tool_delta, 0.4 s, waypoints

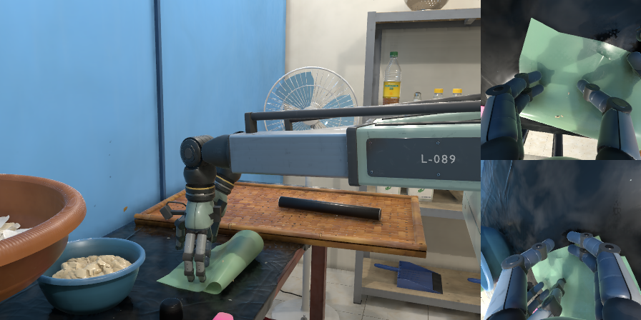R -123 389 1004, -48 85 -20, 66 50 56, 20, tips 0 -19 146, 12 18 146, -12 18 147. L -81 394 896, 0 100 0, 17 0 99, 53, tips 0 34 145, 12 -37 147, -12 -35 147. Camera 415, 0 18 98, 100 0 0

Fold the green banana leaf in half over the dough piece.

R499504505500500500511t500500500i500500500m500523503 L501502494511500499498t500499499i500501500m500501500
